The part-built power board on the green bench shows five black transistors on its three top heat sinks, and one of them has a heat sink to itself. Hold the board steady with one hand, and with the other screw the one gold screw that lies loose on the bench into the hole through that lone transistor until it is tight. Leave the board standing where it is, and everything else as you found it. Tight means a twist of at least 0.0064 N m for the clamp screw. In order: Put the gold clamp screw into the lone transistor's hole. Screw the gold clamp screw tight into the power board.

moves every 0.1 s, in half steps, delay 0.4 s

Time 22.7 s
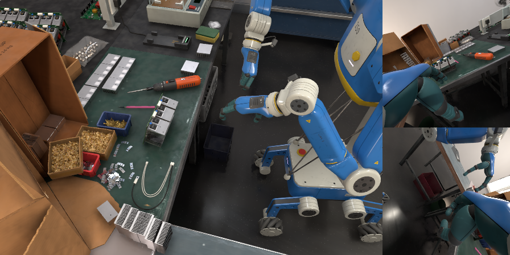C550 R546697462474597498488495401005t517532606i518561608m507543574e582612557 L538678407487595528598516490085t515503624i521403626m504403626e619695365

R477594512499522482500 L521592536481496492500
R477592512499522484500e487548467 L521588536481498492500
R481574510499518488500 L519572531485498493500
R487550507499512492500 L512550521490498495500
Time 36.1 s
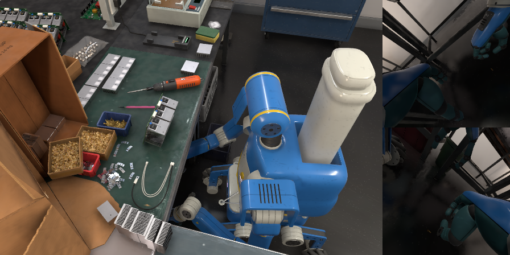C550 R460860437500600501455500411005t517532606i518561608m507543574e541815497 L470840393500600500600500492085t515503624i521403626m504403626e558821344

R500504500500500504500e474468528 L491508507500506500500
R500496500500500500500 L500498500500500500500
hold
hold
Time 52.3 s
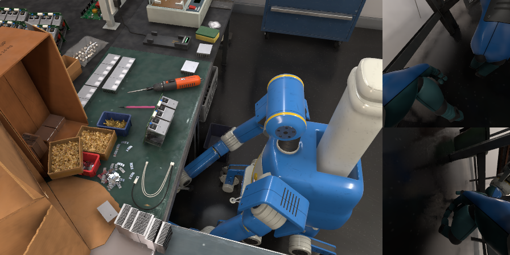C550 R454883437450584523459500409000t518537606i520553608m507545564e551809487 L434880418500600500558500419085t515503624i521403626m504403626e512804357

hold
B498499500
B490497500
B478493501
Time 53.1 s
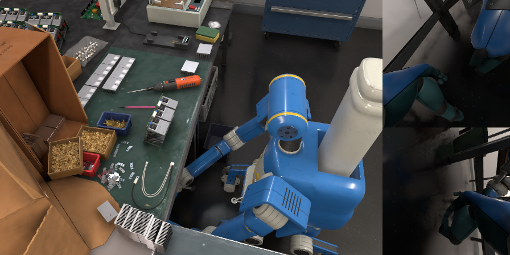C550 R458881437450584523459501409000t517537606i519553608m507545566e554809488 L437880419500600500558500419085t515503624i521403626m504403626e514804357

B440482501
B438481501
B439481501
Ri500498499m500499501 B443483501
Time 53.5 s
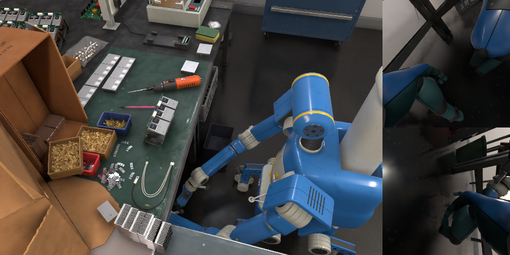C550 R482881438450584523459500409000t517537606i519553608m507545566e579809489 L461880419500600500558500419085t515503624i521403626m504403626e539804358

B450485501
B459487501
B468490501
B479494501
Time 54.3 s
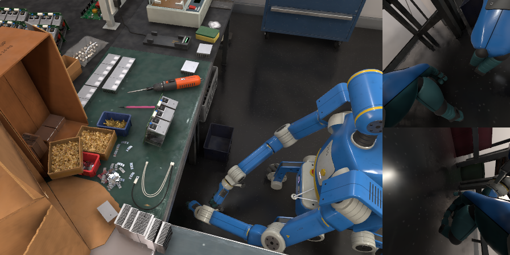C550 R523881439450584522460500408000t517537606i519553608m507544567e619809491 L503880420500600500559500419085t515503624i521403626m504403626e580804360

R504474496498500494500 L507474491502496502500
R507450489495502488500 L515452483502490502500
R509424485493502483500 L520428474504484504500
R510412481490502477500 L524416470506482503500
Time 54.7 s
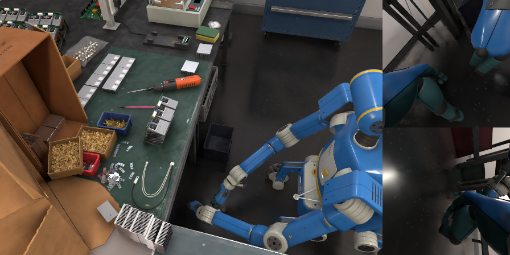C550 R524881439450584522460500408000t517537606i519553608m507544567e621809491 L504880420500600500559500419085t515503624i521403626m504403626e583804359

R510406481490504475500 L525410466506480503500
R512406481490504475500 L525410468504480504500
R510406481490502477500 L527410468504480504500
R510408481490502477500 L525410466506482503500
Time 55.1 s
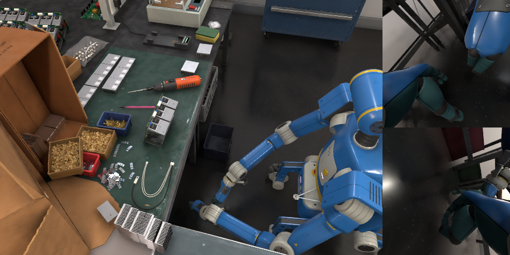C550 R526870436459589519459500409000t517538606i519553608m507544567e620808494 L507869416498600503566504425085t515503624i521403626m504403626e587806351

R510406479490504475500 L525410468506482501500
R512408481490504475500 L525410468504480502500
R512408481490502477500 L527410468504480504500
R510408481490502477500 L527410468506482503500
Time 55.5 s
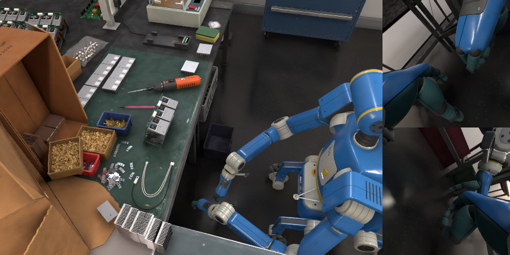C550 R529851432475596513457501410000t517538606i519553608m507544567e615803498 L512850409494600506576508435085t515503624i521403626m504403626e596808339

R510406479488504475500 L526410470506482503500
R512408481490504475500 L525410468504480504500
R512410481490502477500 L526410470504480504500
R510408481490502477500 L527410468504480504500
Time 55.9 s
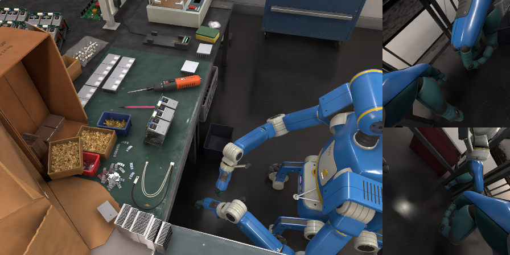C550 R533829427495600504455502411000t517538606i519553608m507544567e606795498 L518829401490599510585514449085t515503624i521403626m504403626e602808331

R510408481490504475500 L527410468506482501500
R511412483490504477500 L526414470506482501500
R511428485492502481500 L520428476504484502500
R507448489493500487500 L515446483502488502500e486496503
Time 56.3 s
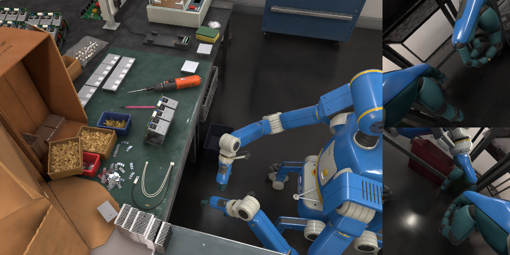C550 R535812423511599497453503412000t517538606i519553608m507544567e600790496 L523812395486598512590518461085t515503624i521403626m504403626e603807328

R504472496495500492500 L507470491
R502488500
hold
hold
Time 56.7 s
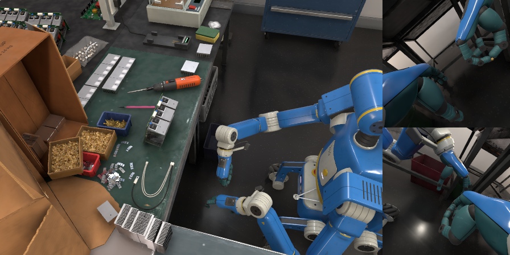C550 R538796419526596491452504412000t517538606i519553608m507544567e594783492 L528796389483597514594520473085t515503624i521403626m504403626e602805326

hold
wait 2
R502500500
hold
hold
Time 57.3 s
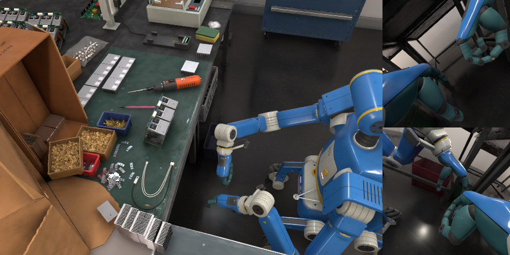C550 R538794418528595489452504412000t517538606i519553608m507544567e593781491 L528794388483598514594520474085t515503624i521403626m504403626e600805327

hold
Le503510512
Le507522534
Le510530549
Le511530555
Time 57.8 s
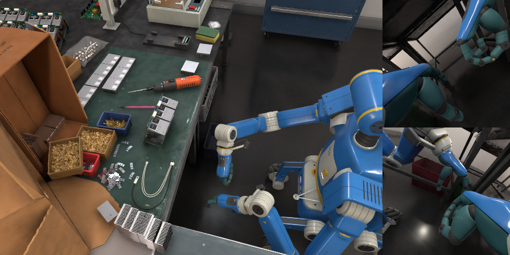C550 R538794418528595489452504412000t517538606i519553608m507544567e593781491 L528794388483598514594520474085t515503624i521403626m504403626e600805327

Le508522544
hold
hold
hold
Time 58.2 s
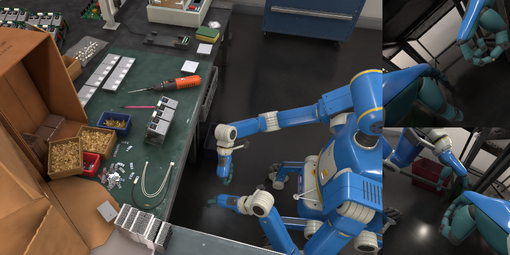C550 R538794418528595489452504412000t517538606i519553608m507544567e593781491 L528794388483597514594521474085t515503624i521403626m504403626e602809333

R500494502 L502494500
R500488502e500494498 L502488500e500494500
R502482502e500488498 L502482502e500486500
R502476500e502480498 L500476502e502478500
R502470500e500472498 L500470500e502472500
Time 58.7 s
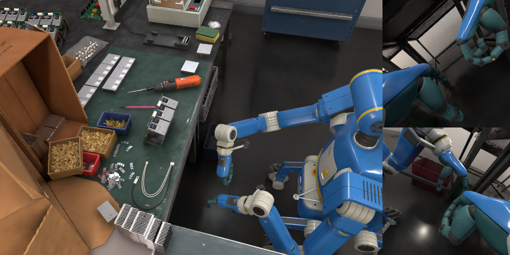C550 R538794418528595489452504412000t517538606i519553608m507544567e593781491 L528794388483598514594520474085t515503624i521403626m504403626e603812338

R500464500e500466500 L502462500e502466500
R500458500e500460500 L502456502e500462500
R500450502e498456500 L500452502e498458500
R502446502e498454500 L500446500e494456500
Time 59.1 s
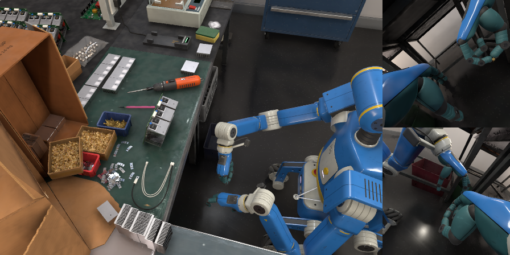C550 R538790418528595489452504412000t517538606i519553608m507544567e593779491 L528790388483597514594520474085t515503624i521403626m504403626e602809338

R502446500e498454500 L502446500e494456500
R502450500e498456498 L502450500e496456500
R502456500e500458500 L502456500e500458500
R500454500e500458500 L500454502e500458500
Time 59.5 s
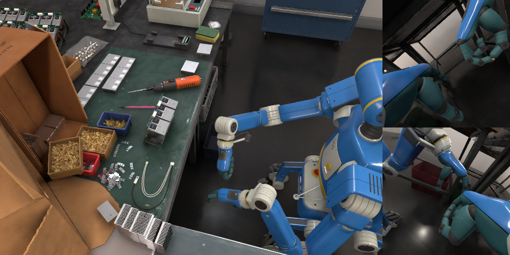C550 R538781418528595489452504412000t517538606i519553608m507544567e593770491 L528781388483597514594521474085t515503624i521403626m504403626e602800338

R500452502e500456500 L500454502e500456500
R502454502e500458500 L502454500e500458500
R502458502e500460500 L502456500e502460500
R502456500e500458500 L502456502e500460500
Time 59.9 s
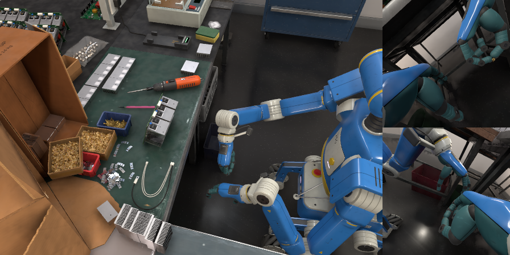C550 R538770418528595489452504412000t517538606i519553608m507544567e592758491 L528770388483597514594520474085t515503624i521403626m504403626e601789338

R502456500e500458500 L500456502e502460500
R500454500e500458498 L500454500e500458500
R500456502e500458498 L502456500e502458500
R502454502e500456500 L502454500e500458500
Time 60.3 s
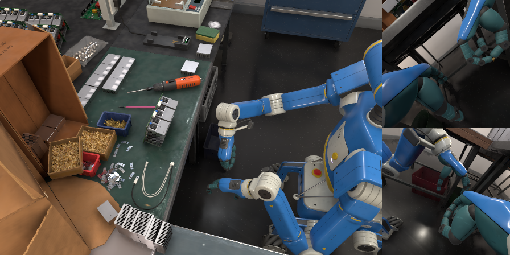C550 R538761418528595489452504412000t517538606i519553608m507544567e592749491 L528761388483597514594520474085t515503624i521403626m504403626e601780338

R502454502e500456500 L502454502e500458500
R502456500t501502499i501497498e500458500 L502454502e500458500
R502456500e500458498 L500456502e502458500
R502454500e500456500 L500454500e500456500
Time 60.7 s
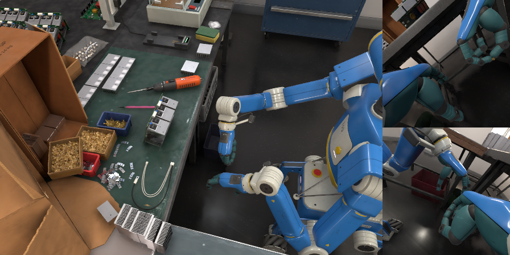C550 R538753418528595489452504412000t517538606i519553608m507544567e592742491 L528753388483598514594520474085t515503624i521403626m504403626e601773338

R502454502e500456500 L502454500e502458500
R500452502t500502499e500456500 L502452500e500456500
R500454502m500500501e500458498 L502454502e500458500
R502452500i500498499e498456498 L502452502e498456500
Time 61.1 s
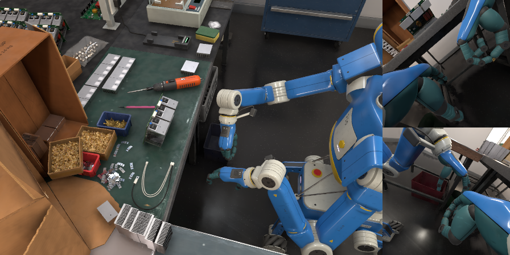C550 R538742418528595489452504412000t518537606i519553608m507544567e593731491 L528742388483597514594520474085t515503624i521403626m504403626e601761338

R502456500e500458500 L502454502e500458500
R502454500e500456500 L500454500e500458500
R502454502e500456500 L500452500e500456500
R502452502e500456500 L502452502e500456500
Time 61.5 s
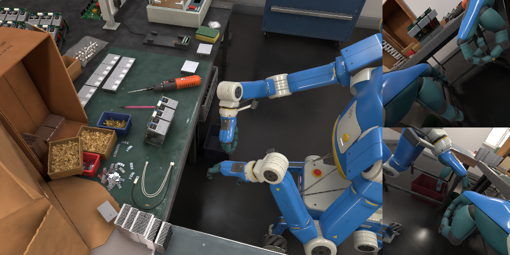C550 R538734418528595489452504412000t518537606i520553608m507544567e593724491 L528734388483597514594520474085t515503624i521403626m504403626e601754338

R502454502e500456500 L502454502e500458500
R502454502e500456500 L502454500e500458500
R502454500e500456500 L502454500e500458500
R502456500e500458498 L502456502e502458500
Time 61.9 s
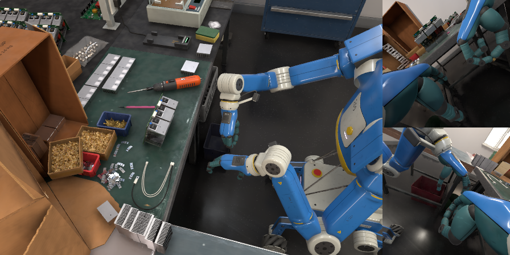C550 R538725418528595489452504412000t518537606i519553608m507544568e593715491 L528725388483597514594520474085t515503624i521403626m504403626e601745338

R500452502e500456498 L502454502e500456500
R502454502e500456500 L502454502e500458500
R502456500e500458500 L502454502e500458500
R502454500e500456500 L502452502e500458500
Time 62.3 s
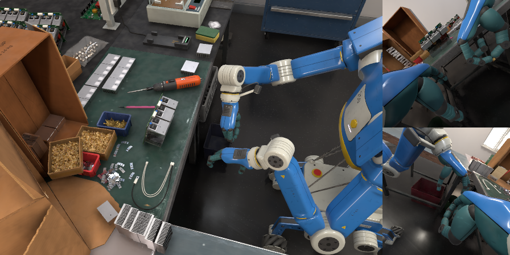C550 R538716418528595489452504412000t518537606i519553608m507544568e593705491 L528716388483598514594520474085t515503624i521403626m504403626e601736338

R502454502e500456500 L502454500e500458500
R502454502e500458500 L502454500e500458500
R502458502e500460498 L502458502e502460500
R502464502e502462500 L500464502e506462500
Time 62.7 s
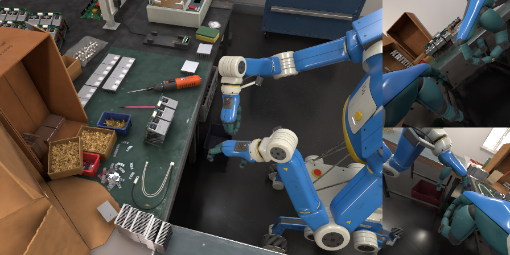C550 R538706418528595489452504412000t518537606i519553608m507544568e593696491 L528706388483597514594520474085t515503624i521403626m504403626e601726338

R502472502e502468500 L502472502e510466499
R502478502e502476500 L502476502e506476500
R502484500e500486498 L502482500e500486500
hold
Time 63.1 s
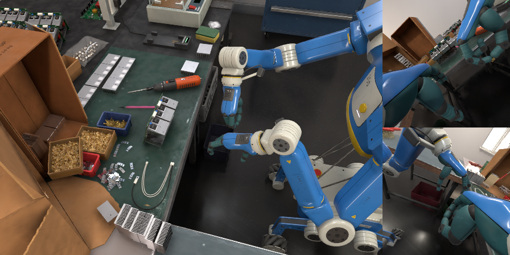C550 R538698418528595489452504412000t518537606i519553608m507544568e593687491 L528698388483597514594521474085t515503624i521403626m504403626e601717338

hold
hold
hold
R502492502 L502492502
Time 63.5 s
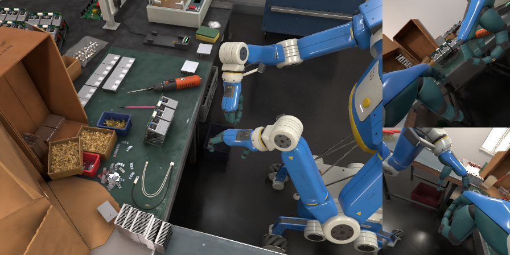C550 R538694418528595489452504412000t518537606i519553608m507544568e593682491 L528694388483598514594520474085t515503624i521403626m504403626e603712338

R502482502e500486500 L502484502e500486500
R502468502e500468500 L502468502e502470500
R502454502e500456500 L502452502e500458502
R504444502e498450500 L502442502e492452503
R502442502e496450498 L502442502e490452501
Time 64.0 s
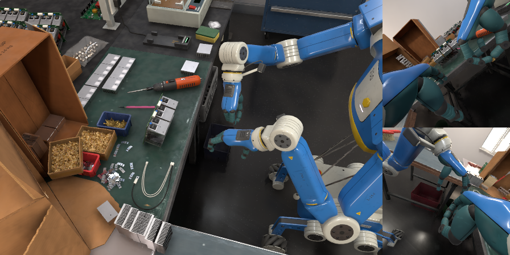C550 R538694418528595489452504412000t518537606i519553608m507544568e593682491 L528694388483598514594520474085t515503624i521403626m504403626e602712338

R502448500e498454498 L502448502e494456500
R502454500e498456498 L502454500e498458500
R502456500e500458500 L502456500e500458500
R502460502e500460500 L502460502e504460500
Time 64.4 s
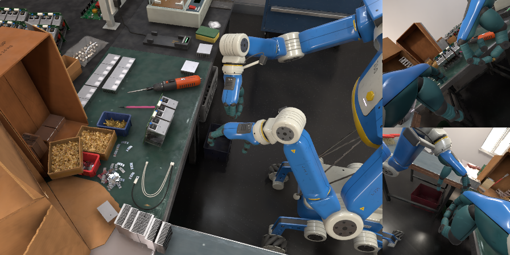C550 R538685418528595489452504412000t518537606i519553608m507544568e593673491 L528685388483597514594521474085t515503624i521403626m504403626e602703338

R502472502e504468500 L502474502e512468499
R502488502 L502488502
hold
hold
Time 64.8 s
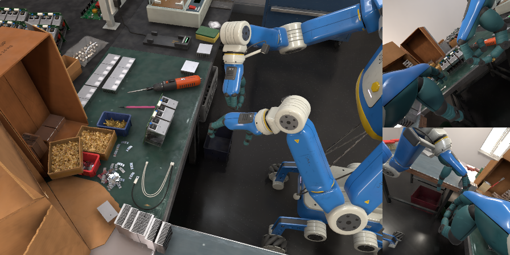C550 R538675418528595489452504412000t518537606i519553608m507544568e593664491 L528675388483597514594520474085t515503624i521403626m504403626e601694338

hold
hold
B502500500
B510500500
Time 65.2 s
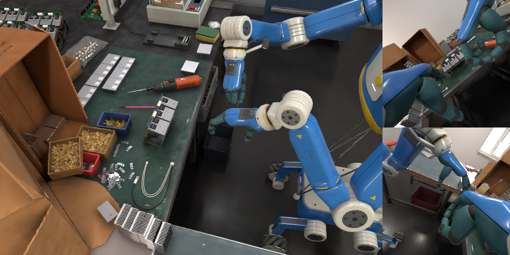C550 R538672418528595489452504412000t518537606i519553608m507544568e593660491 L528672388483598514594520474085t515503624i521403626m504403626e603690338

B523500500
B537500499
B549499499
B557499499
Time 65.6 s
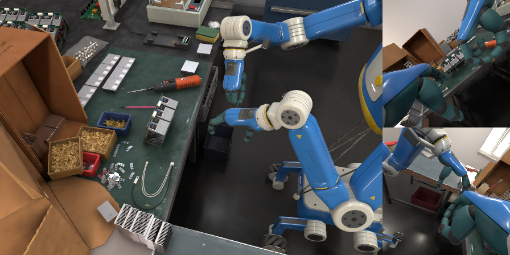C550 R538672418528595489452504412000t518537606i519553608m507544568e591660491 L528672388483597514594521474085t515503624i521403626m504403626e601690339

B560499499
B561500499
B558500499
B552499499
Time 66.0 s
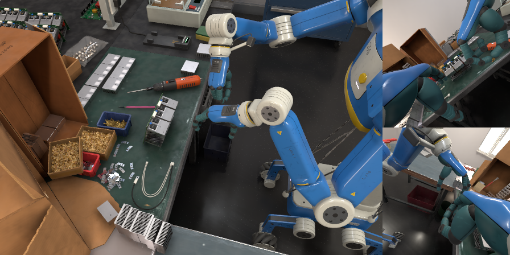C550 R524672422528596489452504412000t518537606i519553608m507544568e579660495 L514672392482597514594521474085t515503624i521403626m504403626e588690342

B543499500
B531500500
B517500500
L510492497500500502500
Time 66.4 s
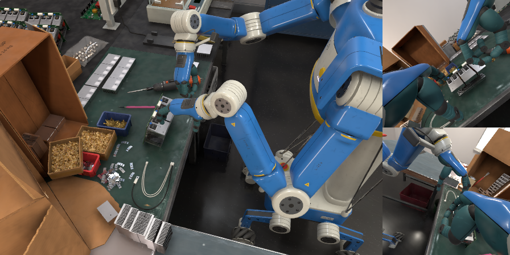C550 R499672429528595489452504412000t518537606i519553608m507544568e554660502 L488672399483598514594520474085t515503624i521403626m504403626e563690349

hold
hold
hold
hold
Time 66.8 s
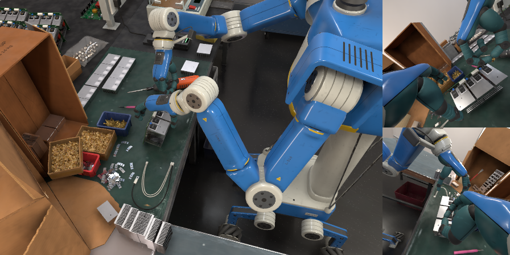C550 R485673433528595489452504412000t518537606i519553608m507544568e541660505 L474673403483598514594520474085t515503624i521403626m504403626e549690352

hold
hold
R504498500498500502500 L504502502506502500500t500496500i500503500m500504500
R502502500494498502500 L502510504514504497500t500491501i500504501m500503500
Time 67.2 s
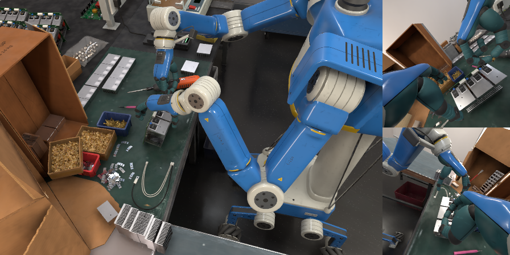C550 R486672433528595489452504413000t518537606i519553608m507544568e541660505 L475672403482597514594521474085t515503624i521403626m504403626e550690352

R500504500494498502500 L500516504522504494500t500498500i500502500m500503500
R500502500494498502500 L500520506526504494500t500490501i500506501m500503500
R502502500494498502500 L499526506520504494500t500502499i500500499m500501499
R502504500492498503500 L497528508514502497500t500494500i500502500m500502500
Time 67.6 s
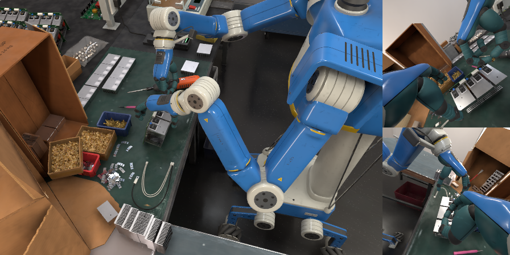C550 R485672433527596489452503412000t518537606i519553608m507544568e541660505 L475673403483597516594521474083t515502625i521404626m504404626e550690352

R500504500492498505500 L495528508510502499500t500505499i500497499m500499500
R500502500494496504500 L495528508508502499500
R502502500494496502500 L497524506506502500500
R502504500494498502500 L498518504504500500500
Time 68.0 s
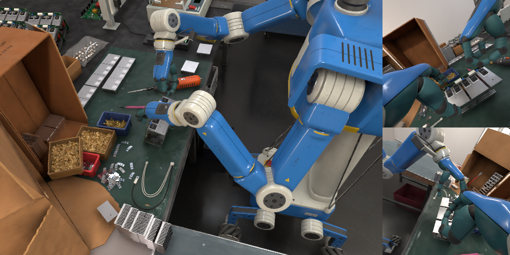C550 R485674432526595485453499412000t518537606i519553608m507544568e542662506 L475678404488594531594520474071t515494625i521409626m504408625e557694354

L500508502
L500500502502500500500
hold
L502496500500500500500
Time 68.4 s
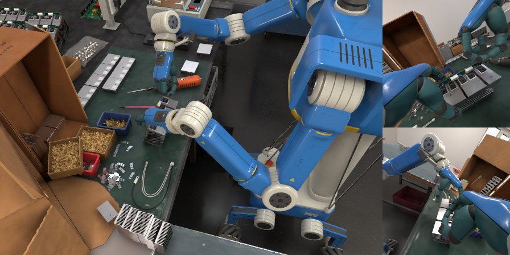C550 R485675432524595481455493411000t518537606i519553608m507544568e543664506 L474684406490592537594521474077t515499624i521407625m504407625e561695356

hold
hold
hold
hold
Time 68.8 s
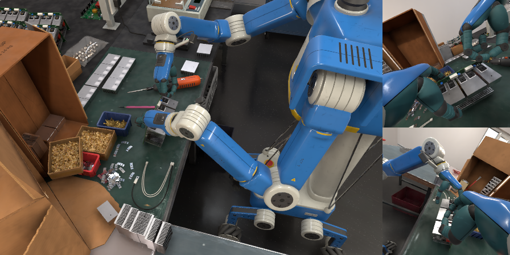C550 R485675432523595480456492411000t518537606i519553608m507544568e544665506 L473685406490592539594521474077t515499624i521406625m504407625e562696356

R500498500 L502500502t500494500i500505500m500505500
R500500500 L502504502500502500500
R498502502 L502508502t500494500i500505500m500505500
R498502502 L502506502t500495500i500505500m500505500
R498502502 Lt500495500i500505500m500505500
R498502500 L502500502t500495500i500499500m500499500
R498504500 Lt500495500i500499500m500499500
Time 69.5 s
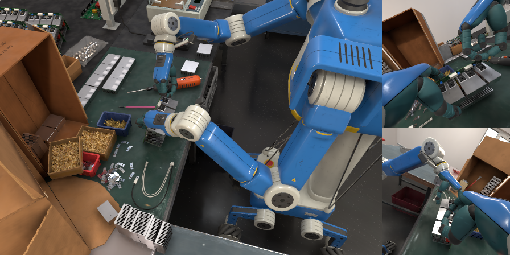C550 R484676431523595480456492411000t518537606i519553608m507544568e544665506 L473686406491592539594521473068t515494624i521411625m504411625e562696356

R498502502 Lt500496500
R496502502 L502496502t500501500i500501500
R496504502 Lt500488499i500510500m500506499
R496504502 L502498502t501474496i499519499m500510499
